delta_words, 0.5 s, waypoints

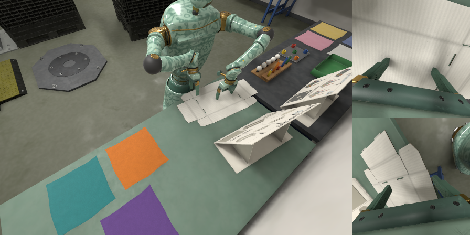R 123 768 750, 13 92 -36, -25 38 89, 108. L 330 803 740, 0 100 -1, 89 0 46, 110. Base. Camera 818, 0 82 57, 100 0 0

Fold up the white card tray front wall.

R right 3 down 23 near 6 tipnear 3 ccw 10 tipleft 1 L down 6 away 1 tipaway 0 open 1 B500500500
